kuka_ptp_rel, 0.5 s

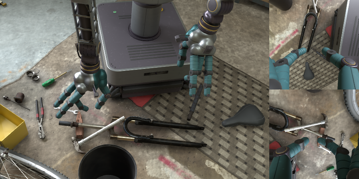R joints 25 93 -18 86 -2 -16 63, 495 -377 236, 14 -4 -99, 12 -99 6, 32, tips 0 -35 231, 37 161 209, 0 25 233, -37 161 209. L joints 3 77 -6 110 13 -8 -15, 501 63 441, 1 -21 -98, -100 -5 0, 60, tips 0 46 232, 37 -164 206, 0 -43 235, -37 -164 207. Torso joints 20. Camera 1372 -420 1402, -62 18 -76, 20 98 7

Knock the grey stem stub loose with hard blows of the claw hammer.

R: PTP_REL {A1 -4.09, A2 0.54, A3 -2.06, A4 0.88, A5 -7.49, A6 -0.09, A7 -7.82}
R: GRIP(38.2)
R: SET_thumb({thumb_x 0.0, thumb_y -1.3, thumb_z 0.7})
R: SET_index({index_x 0.0, index_y 4.5, index_z -3.0})
R: SET_middle({middle_x 0.0, middle_y 6.4, middle_z 1.8})
R: SET_ring({ring_x 0.0, ring_y 2.5, ring_z -2.8})
L: GRIP(60.3)
